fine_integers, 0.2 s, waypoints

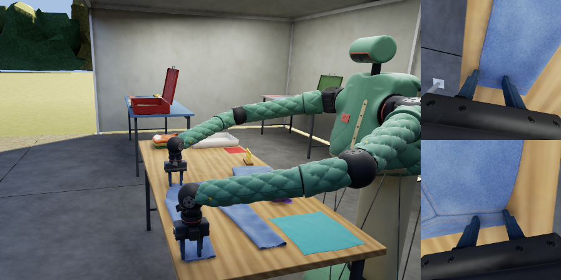R 952 -295 16, -1 0 -100, 100 1 -1, 45. L 1012 304 15, 0 0 -100, -100 -1 0, 45. Base. Camera 1225 1171 644, -29 -92 -25, -96 29 3
95226,-29459,1558,-22055,-22339,85,4471,101245,30432,1458,22311,-22090,14,4482,0,0,0

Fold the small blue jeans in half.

95112,-29465,1194,-22080,-22377,27,4483,101158,30439,1159,22314,-22113,27,4483,1,9,3
